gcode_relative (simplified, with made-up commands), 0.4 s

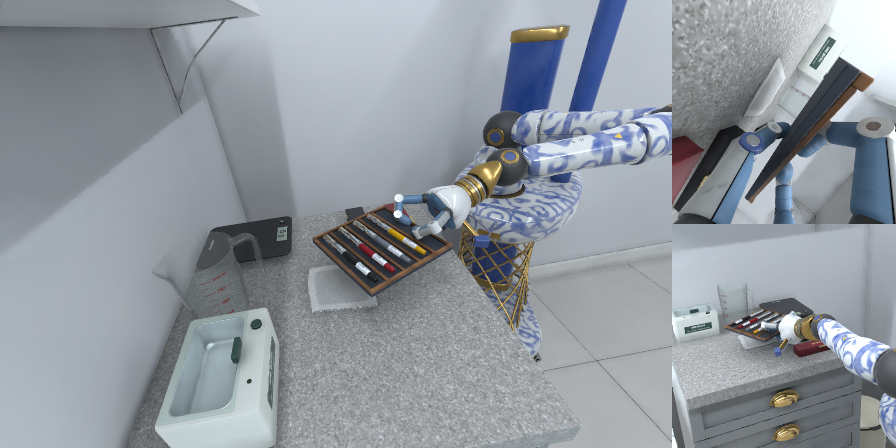R 587 -47 82, 81 -48 -33, 29 -16 94, 10, tips 0 1 147, 17 9 108, -17 9 108. Camera 1015 184 438, -62 -56 -54, -61 78 -12

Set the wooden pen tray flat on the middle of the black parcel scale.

G91 G1 X-6.8 Y-86.9 Z1.2 A0.0 B0.2 C6.9 S14.6
M100 (thumb) 0.0 0.4 1.4
